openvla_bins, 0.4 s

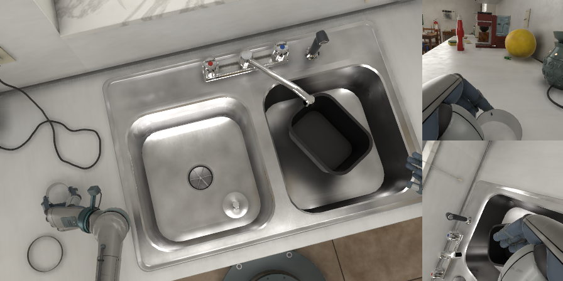R 445 66 885, -90 -35 27, 42 -49 76, 93, tips 15 -10 122, 21 103 119, 4 105 123, -13 105 119, -28 101 98. L -412 147 1083, -41 -42 81, 90 -34 28, 28, tips 14 -12 122, 15 -77 123, 7 -32 73, -8 -29 66, -17 -31 58. Camera 1133, 0 -21 -98

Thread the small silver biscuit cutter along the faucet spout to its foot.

128 128 128 128 128 128 255 128 128 128 128 128 128 128 128 128 128 128 128 128 128 128 137 120 107 128 128 128 37 129 128 128 128 130 128 128 127 130 127 127 129 127 128 131
